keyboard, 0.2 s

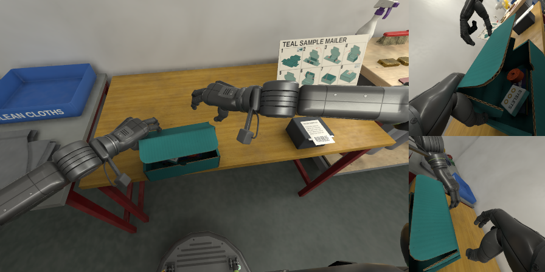R 9 361 374, -27 88 39, -83 -41 37, 60, tips 15 9 124, 24 84 125, 6 85 126, -10 40 66, -21 39 59. L -181 452 345, 12 85 51, -60 47 -64, 59, tips 15 -9 124, 24 -82 125, 7 -84 126, -10 -40 66, -21 -39 60. Base. Head -5 49. Camera 571, 0 79 61, 100 -1 0

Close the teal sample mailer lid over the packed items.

R> a11 r5 s10 k4 e3 l1 L> d1 x15 thumb 1 -1 0
